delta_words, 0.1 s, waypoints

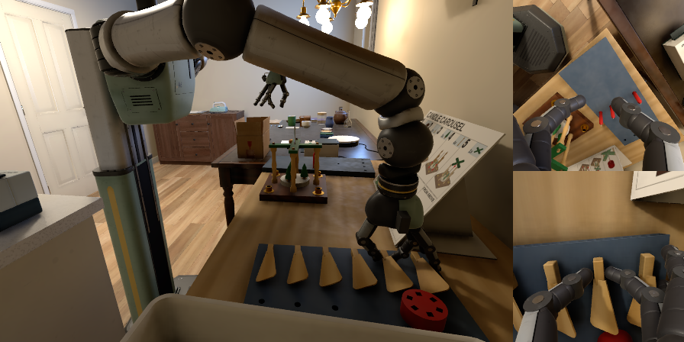R 239 330 431, 5 99 14, 99 -3 -17, 13, tips 0 -16 144, 23 79 145, 0 15 147, -23 80 144. L 91 89 1207, 1 100 0, 84 -1 54, 30, tips 0 25 145, 23 -102 129, 0 -23 147, -23 -101 130. Base. Camera 371, -2 32 95, 100 5 0

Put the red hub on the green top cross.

R up 11 cw 1 open 19t500487501i500513492m500511500r500512492 L right 0 open 1t500500500i500499499m500500500r500499499 B500500500
